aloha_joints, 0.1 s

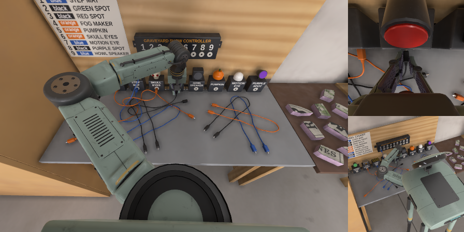R joints -52 99 91 105 -87 -78 -54, 782 0 41, 25 1 -97, 1 -100 -1, 13. Torso joints 619. Base. Head 1 53. Camera 229 2 540, 60 1 -80, 2 -100 0
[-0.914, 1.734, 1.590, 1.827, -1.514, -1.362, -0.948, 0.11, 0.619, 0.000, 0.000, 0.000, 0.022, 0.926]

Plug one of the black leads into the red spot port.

[-0.902, 1.746, 1.601, 1.802, -1.518, -1.344, -0.936, 0.00, 0.617, 0.000, 0.000, 0.000, 0.022, 0.926]
